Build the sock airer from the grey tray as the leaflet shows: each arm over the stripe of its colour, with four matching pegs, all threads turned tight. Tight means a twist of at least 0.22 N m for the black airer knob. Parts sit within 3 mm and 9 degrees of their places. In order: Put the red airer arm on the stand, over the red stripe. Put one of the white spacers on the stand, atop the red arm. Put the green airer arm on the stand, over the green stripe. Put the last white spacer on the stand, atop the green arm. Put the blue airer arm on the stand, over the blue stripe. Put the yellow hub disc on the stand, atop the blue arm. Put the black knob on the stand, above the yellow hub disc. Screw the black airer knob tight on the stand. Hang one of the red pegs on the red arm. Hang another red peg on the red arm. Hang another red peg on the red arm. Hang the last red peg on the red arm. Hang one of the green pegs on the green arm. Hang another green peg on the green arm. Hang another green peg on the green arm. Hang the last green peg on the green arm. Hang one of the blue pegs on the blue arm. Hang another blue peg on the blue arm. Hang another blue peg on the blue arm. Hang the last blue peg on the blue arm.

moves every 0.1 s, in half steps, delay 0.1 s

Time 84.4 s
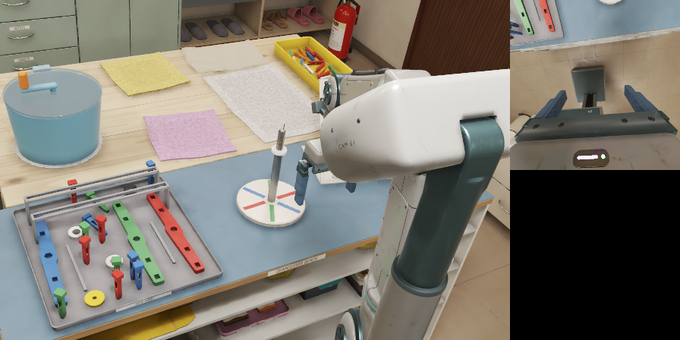C537 R554689485500600501590500543110e565595404

hold
B504500501
B515500504
B530500507
B544500511
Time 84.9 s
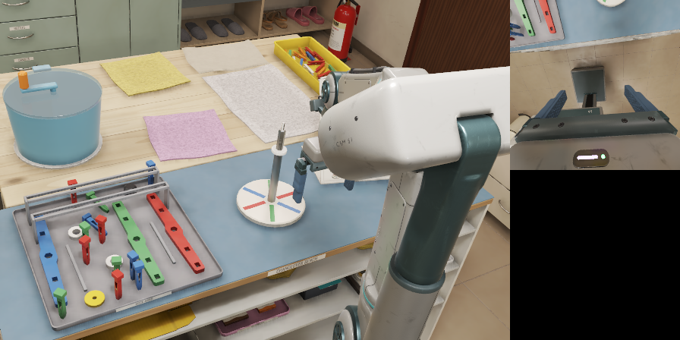C537 R551689489500600501590500544110e562595409

B555501513
B561501516
B563501515
B561501514
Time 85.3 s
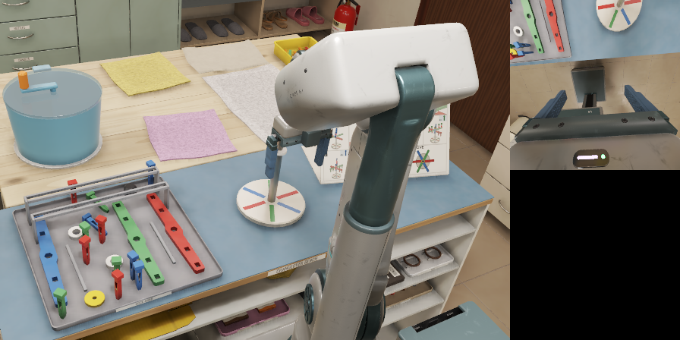C537 R538689508500600501588500547110e554595424

B554501513
B544501510
B530500506
B515500502
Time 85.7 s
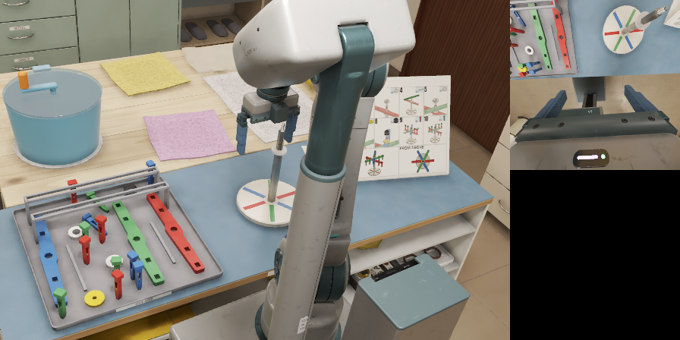C537 R524689525500600501587500550110e542595444

hold
hold
hold
hold
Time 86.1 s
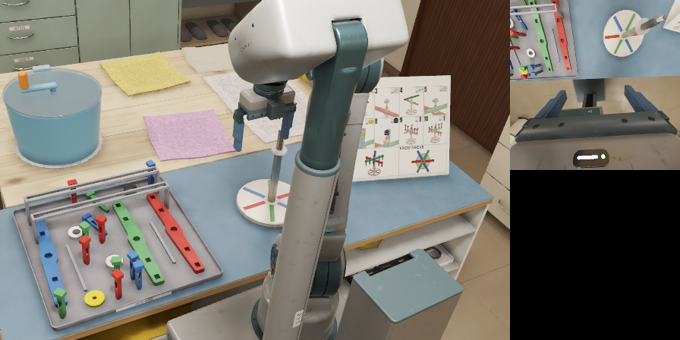C537 R523689527500600501587500550110e540595447

hold
hold
R497500502
R491504508
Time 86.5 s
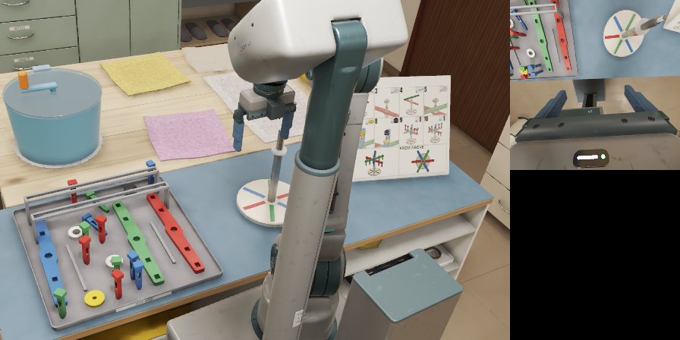C537 R523689527500600501587500550110e540595447

R482524512
R471548514500500500460
R455576515500500500460
R438596514500500500460
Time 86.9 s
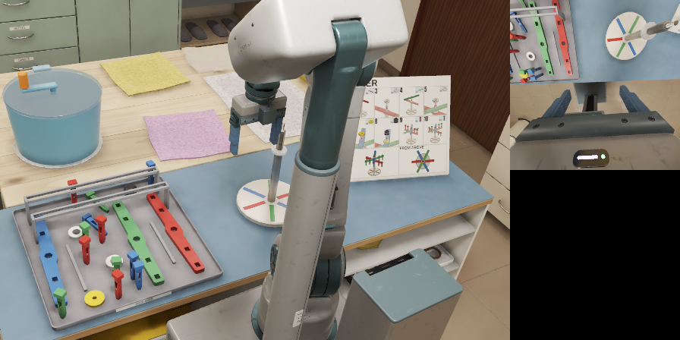C537 R517698530500600501587500550070e538596455

R425608513500500500478
R418610513
R417612511
R417614511
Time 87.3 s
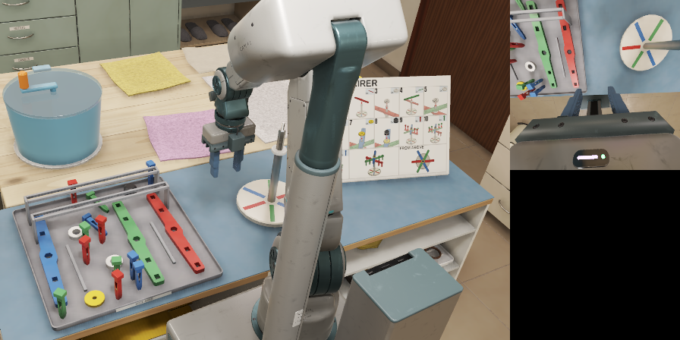C537 R501721532500600500587500550048e531602474

R417614511504500502500
R418614513
R424608512
R433600511501502502500
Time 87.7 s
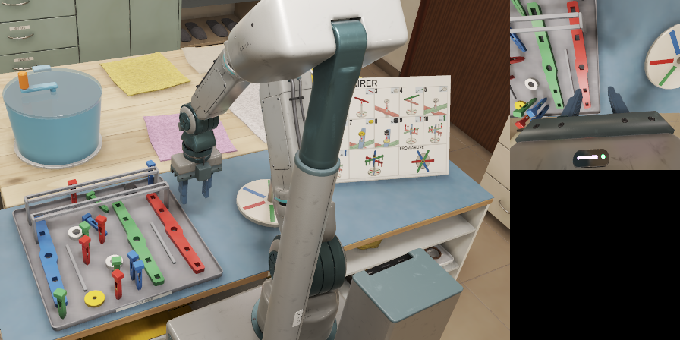C537 R484745534500600501587500550048e517615492

R449578510
R467554507
R482528505
R494512502
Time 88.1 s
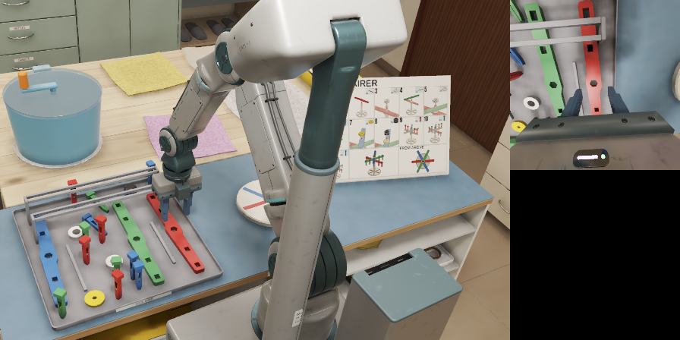C537 R477757536499600501587500549048e509623498

hold
hold
hold
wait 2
R500518500
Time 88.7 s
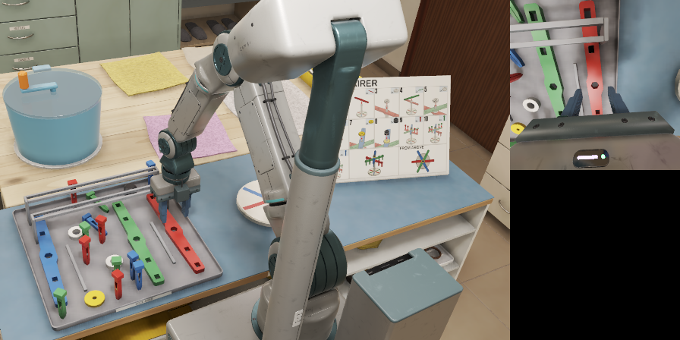C537 R476757536499600502587500549048e508624499

R498534501499498498500
R498544501
R498542501
R500536500
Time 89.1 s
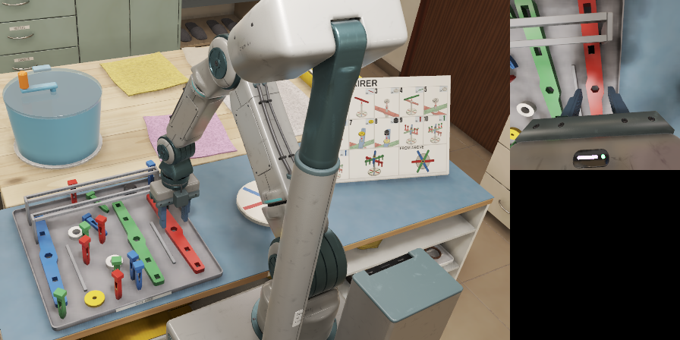C537 R476764536500600501586499550048e505629502

R499526498
R499514498
hold
hold
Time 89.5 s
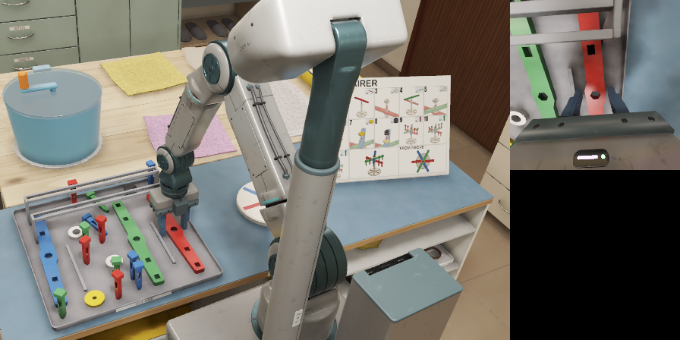C537 R476769536500600501586499550048e503632504

R501500502
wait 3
R500500500500500500478
hold
hold
